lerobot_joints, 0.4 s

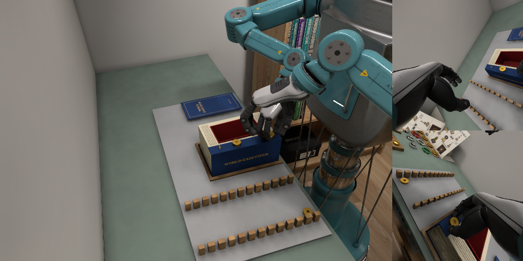R joints 85 10 -98 119 39 -87 92, 368 56 129, 0 0 -100, 93 36 0, 23, tips 16 27 124, 24 64 125, 6 66 125. L joints 82 57 -53 115 76 -83 28, 482 230 311, 0 0 -100, -90 43 0, 46, tips 15 -16 124, 24 -77 125, 7 -77 125. Torso joints 358. Base. Camera 756 698 748, -18 -75 -64, -96 28 -5
{"right_j1.pos": 84.7, "right_j2.pos": 10.0, "right_j3.pos": -98.4, "right_j4.pos": 119.4, "right_j5.pos": 39.2, "right_j6.pos": -86.7, "right_j7.pos": 91.9, "right_grip.pos": 24, "right_thumb_x.pos": 15.6, "right_thumb_y.pos": 27.3, "right_thumb_z.pos": 124.0, "right_index_x.pos": 24.4, "right_index_y.pos": 64.2, "right_index_z.pos": 125.0, "right_middle_x.pos": 6.3, "right_middle_y.pos": 65.5, "right_middle_z.pos": 124.8, "left_j1.pos": 81.8, "left_j2.pos": 57.2, "left_j3.pos": -53.5, "left_j4.pos": 115.2, "left_j5.pos": 76.2, "left_j6.pos": -83.3, "left_j7.pos": 28.2, "left_grip.pos": 48, "left_thumb_x.pos": 15.0, "left_thumb_y.pos": -16.3, "left_thumb_z.pos": 124.5, "left_index_x.pos": 23.8, "left_index_y.pos": -77.3, "left_index_z.pos": 125.1, "left_middle_x.pos": 6.8, "left_middle_y.pos": -77.1, "left_middle_z.pos": 125.1, "t1.pos": 358.1, "forward.pos": 0.0, "left.pos": 0.0, "turn_left.pos": 0.0}

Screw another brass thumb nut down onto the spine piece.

{"right_j1.pos": 91.8, "right_j2.pos": 20.1, "right_j3.pos": -103.2, "right_j4.pos": 116.5, "right_j5.pos": 55.0, "right_j6.pos": -49.9, "right_j7.pos": 46.2, "right_grip.pos": 35, "right_thumb_x.pos": 14.6, "right_thumb_y.pos": 21.3, "right_thumb_z.pos": 124.0, "right_index_x.pos": 24.4, "right_index_y.pos": 70.6, "right_index_z.pos": 125.1, "right_middle_x.pos": 6.3, "right_middle_y.pos": 71.5, "right_middle_z.pos": 124.8, "left_j1.pos": 81.9, "left_j2.pos": 57.2, "left_j3.pos": -53.5, "left_j4.pos": 115.2, "left_j5.pos": 76.2, "left_j6.pos": -83.4, "left_j7.pos": 28.2, "left_grip.pos": 48, "left_thumb_x.pos": 15.0, "left_thumb_y.pos": -16.6, "left_thumb_z.pos": 124.4, "left_index_x.pos": 23.8, "left_index_y.pos": -77.3, "left_index_z.pos": 125.1, "left_middle_x.pos": 6.8, "left_middle_y.pos": -77.1, "left_middle_z.pos": 125.2, "t1.pos": 357.6, "forward.pos": 0.0, "left.pos": 0.0, "turn_left.pos": 0.0}
